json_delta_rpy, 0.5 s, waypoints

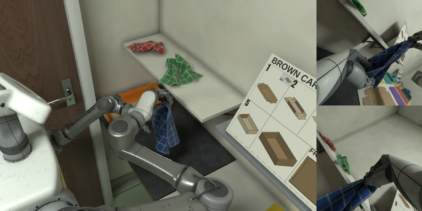R 554 111 410, 85 13 -50, 41 42 81, 0, tips 17 43 136, 26 56 136, 6 54 135, -11 52 132. L 535 161 237, -12 -98 -18, -99 13 0, 20, tips 16 -32 134, 25 -69 135, 6 -68 135, -11 -68 131. Base. Camera 96 -624 1108, 39 67 -64, 86 -51 -1

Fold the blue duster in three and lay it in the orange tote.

{"right": {"position": {"x": 0.0, "y": 0.1, "z": 0.0}, "thumb": {"thumb_x": 2.9, "thumb_y": 20.4, "thumb_z": -7.2}, "index": {"index_x": -3.3, "index_y": -12.2, "index_z": -4.0}, "middle": {"middle_x": 0.2, "middle_y": -4.3, "middle_z": -1.9}, "ring": {"ring_x": 0.0, "ring_y": 0.2, "ring_z": 0.0}}, "left": {"grip": 0.06, "thumb": {"thumb_x": 1.4, "thumb_y": -5.7, "thumb_z": 0.0}, "index": {"index_x": 0.0, "index_y": 7.7, "index_z": 0.1}, "middle": {"middle_x": 0.0, "middle_y": 9.8, "middle_z": 0.1}, "ring": {"ring_x": 0.0, "ring_y": 9.6, "ring_z": 0.1}}, "base": {"forward": 0.0, "left": -0.2, "turn_left": 0.0}}
